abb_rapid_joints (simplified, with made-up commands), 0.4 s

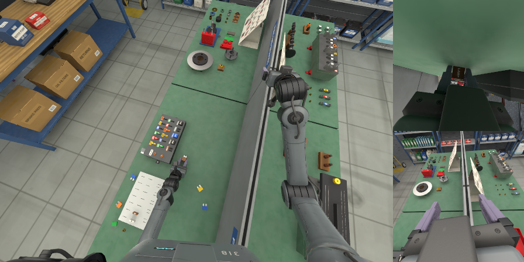R joints 25 21 -11 105 0 -70 21, 684 -314 511, 85 -19 -49, -16 -98 9, 94. L joints -23 -9 -4 76 -5 -5 163, 363 100 18, 74 -20 -64, 26 97 0, 32. Torso joints 717. Base. Camera 216 3 974, 36 2 -93, 6 -100 0
T_ROB_R: MoveAbsJ [25.1,20.5,-10.7,104.8,-0.1,-69.8,20.5], v10, fine, tool0;
T_ROB_R: g_MoveTo 94.0;
T_ROB_L: MoveAbsJ [-22.8,-9.3,-3.7,75.7,-5.1,-5.3,162.9], v10, fine, tool0;
T_ROB_L: g_MoveTo 31.8;
Set_torso [716.8];
Set_base [0.0,0.0,0.0];

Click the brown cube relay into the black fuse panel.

T_ROB_L: MoveAbsJ [-23.3,-9.4,-3.7,76.7,-5.1,-5.9,162.8], v10, fine, tool0;
T_ROB_L: g_MoveTo 0.0;
Set_base [-0.1,0.1,0.0];
